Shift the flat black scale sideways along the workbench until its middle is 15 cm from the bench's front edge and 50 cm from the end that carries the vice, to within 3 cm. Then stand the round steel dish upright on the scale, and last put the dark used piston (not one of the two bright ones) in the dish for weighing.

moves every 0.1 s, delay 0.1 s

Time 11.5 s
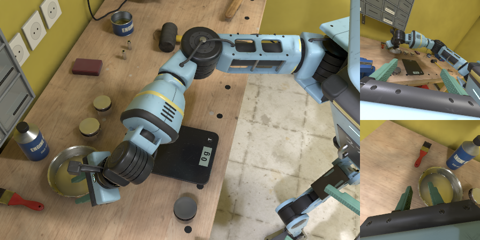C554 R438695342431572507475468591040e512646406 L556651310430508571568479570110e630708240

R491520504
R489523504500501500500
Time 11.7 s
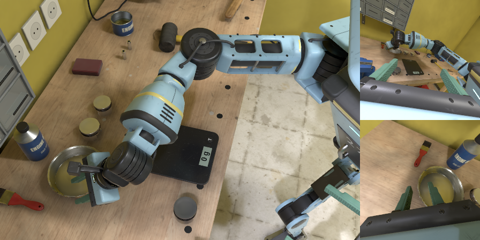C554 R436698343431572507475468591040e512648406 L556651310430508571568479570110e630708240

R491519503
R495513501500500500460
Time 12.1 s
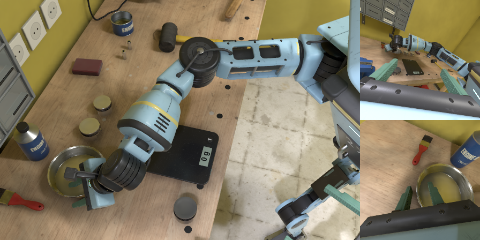C554 R433706344431572507476467591032e512652404 L556651310430508571568479570110e630708240

hold
hold
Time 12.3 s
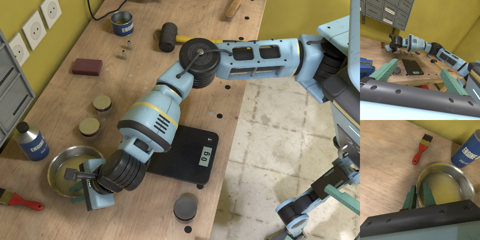C554 R433706344431572507476467591007e512652404 L556651310430508571568479570110e630708240

hold
hold
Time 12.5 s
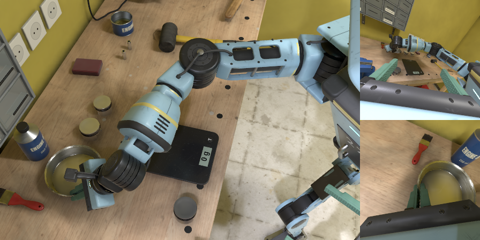C554 R433706344431572508476467591004e512652404 L556651310430508571568479570110e630708240

hold
R501495500
R503489500500499500500
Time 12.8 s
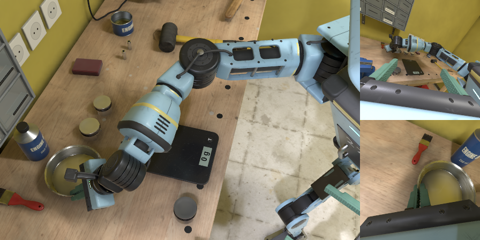C554 R433706344431572508476467591004e512652404 L556651310430508571568479570110e630708240

R507479502
R514472504501499500500
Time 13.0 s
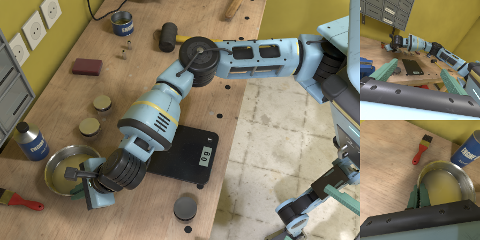C554 R434703344431572507475468591004e512650406 L556651310430508571568479570110e630708240

R526473507e502481522
R538481510501498500500e503482529
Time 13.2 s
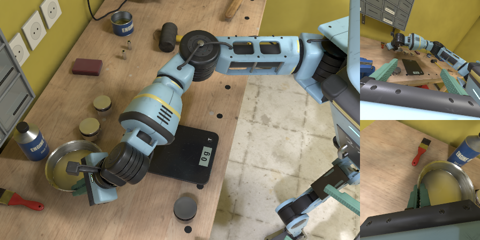C554 R438697345431572506475468591004e512646411 L556651310430508571568479570110e631708240

R545492512e504487531
R547501513500499500500
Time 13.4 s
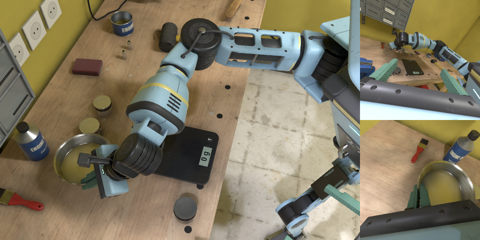C554 R447694348431572505473468591004e513643418 L556651310430508571568479570110e631708240

R548504513500499500500
R548504514501499499500
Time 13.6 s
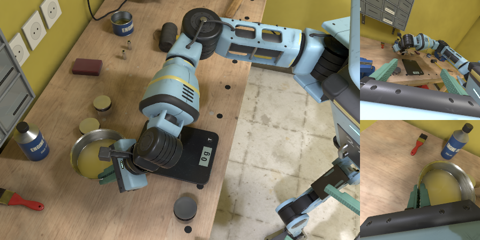C554 R457694351431572504473468591004e513643424 L556651310430508571568479570110e631708241

R548503514501498500500
R547504513501498500500e503499516
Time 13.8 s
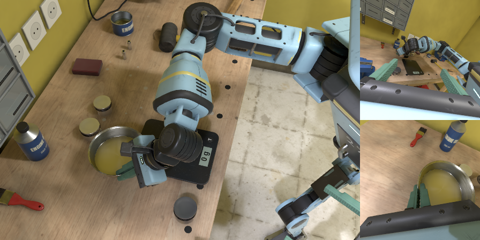C554 R467695354431572504472468590004e514643429 L556651310430508571568479570110e631708241

R548504513e503498513
R546504513501499500500e502499510
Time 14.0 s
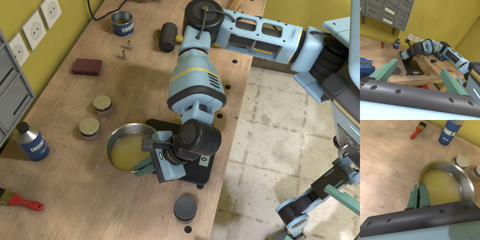C554 R478696356430572503471468590004e515643432 L556651310430508571568479570110e631708241

R541504512e501501507
R534503510501499499500e501501504
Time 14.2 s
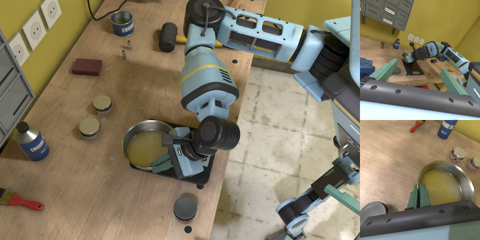C554 R487697359430572502470468590004e516643434 L556651310430508571568479570110e631708241

R525502507e502498502
R515502504
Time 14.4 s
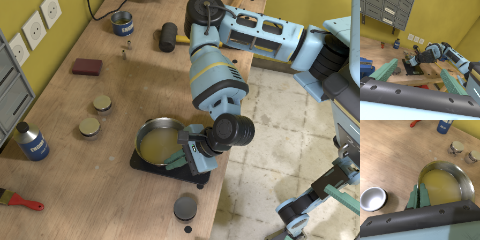C554 R494698361431572502469468589004e516643435 L556651310430508571568479570110e631708241

R507501502
hold
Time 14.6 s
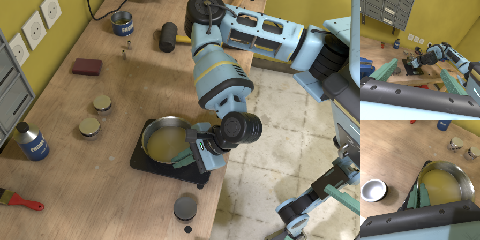C554 R497698362431572502469468589004e516643435 L556651310430508571568479570110e631708241

hold
R500504500
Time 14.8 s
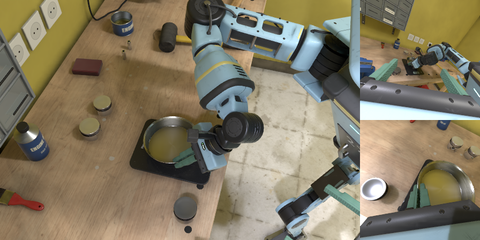C554 R497698362431572502469468589004e516643435 L556651310430508571568479570110e631708241

R500508500
R501509500
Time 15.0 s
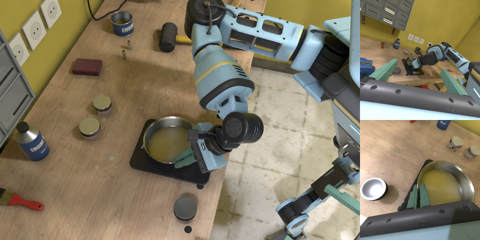C554 R497700362431572502469468589004e516644435 L556651310430508571568479570110e631708241

R501507500
R500504500501500501500
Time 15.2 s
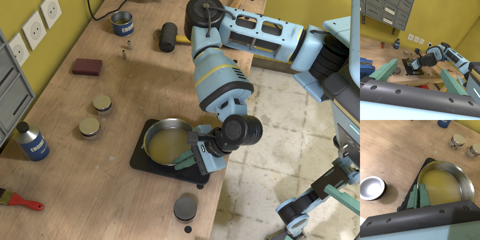C554 R497701362431572502469468589004e516645434 L556651310430508571568479570110e631708241

R500502500
hold
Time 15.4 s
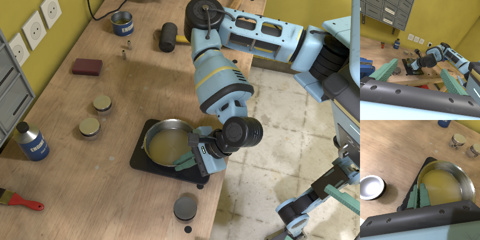C554 R497702362430571503469467589004e515645433 L556651310430508571568479570110e631708241

hold
R500501500499500499520
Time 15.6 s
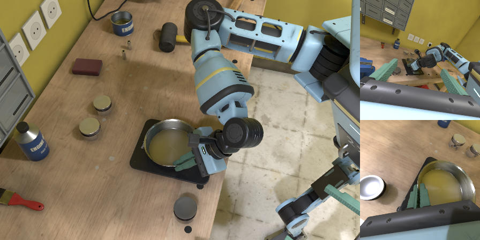C554 R497702362430571503469467589004e515645433 L556651310430508571568479570110e631708241

hold
hold
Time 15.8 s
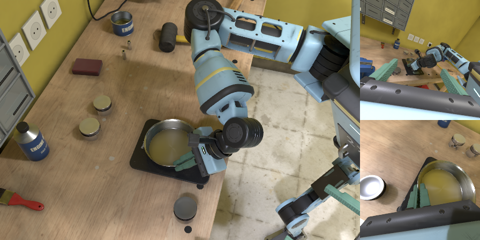C554 R497702362430572502469468589012e515645434 L556651310430508571568479570110e631708241

hold
R501497500500500500504
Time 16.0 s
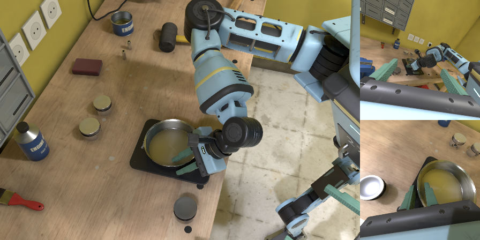C554 R497702362431572502469468589024e515645434 L556651310430508571568479570110e631708241

R502493500
R505486498500500500513
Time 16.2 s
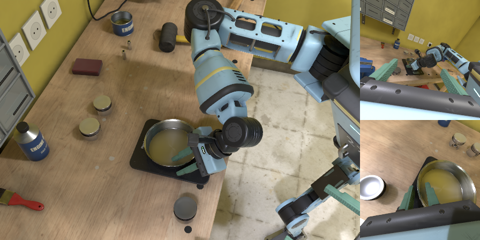C554 R497701362431572502469468589028e516645434 L556651310430508571568479570110e631708241

R508478495
R508478485497501500516
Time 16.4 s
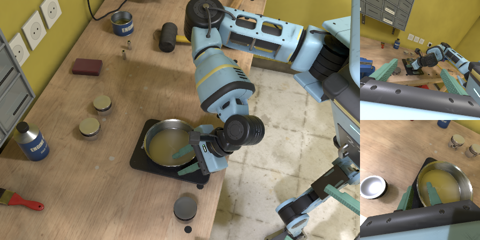C554 R499698361431572502469468589041e516642433 L556651310430508571568479570110e631708241

R506486473492504498500e496493477
R504496464488507498520e493497472
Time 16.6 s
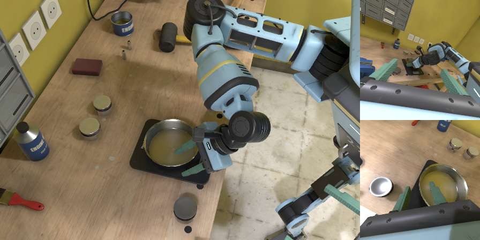C554 R500693357431572500470471591057e515641429 L556651310430508571568479570110e631708241

R505505459486507498500e493504467
R506510461486507498517
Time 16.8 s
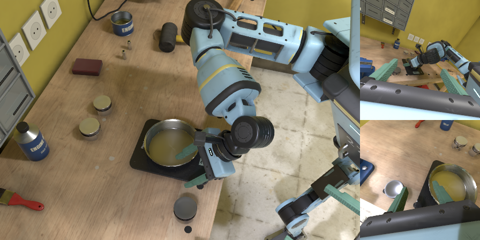C554 R501693349432573497475481595075e513641421 L556651310430508571568479570110e631708241

R506512468488506498500
R505510476490504498504
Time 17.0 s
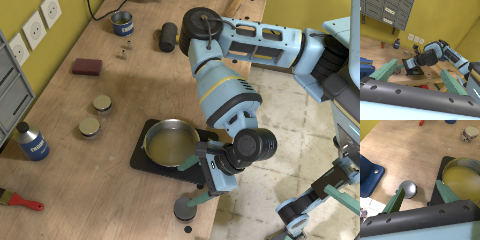C554 R503696340433574493480491598088e512644415 L556651310430508571568479570110e631708241

R504507484494503499500
R503504491497502500500
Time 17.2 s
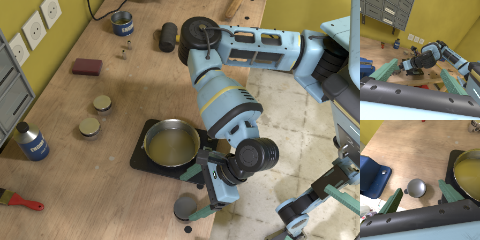C554 R504698336434574490483498598092e512646412 L556651310430508571568479570110e631708240

hold
hold
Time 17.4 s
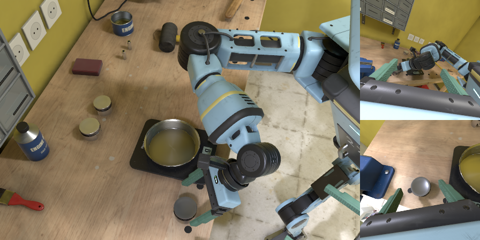C554 R505698334434574489484500599092e512647411 L556651310430508571568479570110e631708240

hold
hold
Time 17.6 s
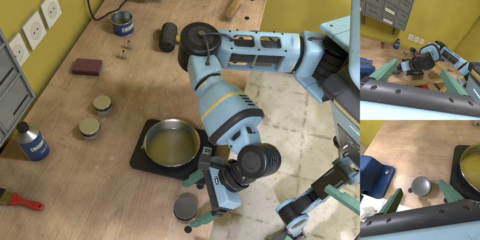C554 R505698334434574489484500599092e512647411 L556651310430508571568479570110e631708240

R497505500
R494511500
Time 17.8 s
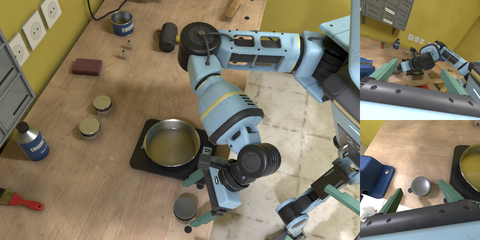C554 R504699334434574489484500599092e512647411 L556651310430508571568479570110e631708240

R491518500
R489522499e499509502
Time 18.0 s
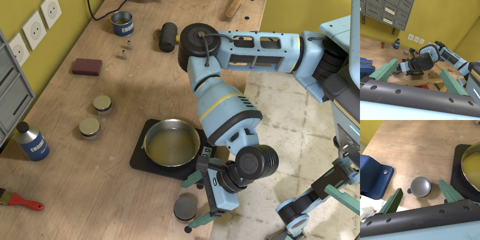C554 R503702334434574489484499599092e512649412 L556651310430508571568479570110e631708240

R491519499e500507499
R495512499499500500460e500505500
